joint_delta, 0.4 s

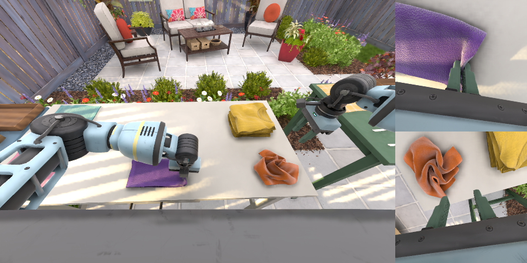R joints 113 68 -100 98 -86 79 -58, 482 -403 940, 1 9 -100, 100 -5 1, 47. L joints 95 18 -105 105 -110 84 91, 379 62 799, 0 14 -99, -1 -99 -14, 5. Torso joints 452. Base. Head 0 52. Camera 161 0 1361, 62 0 -78, 0 -100 0

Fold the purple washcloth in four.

L541540517557533508502499 E501500
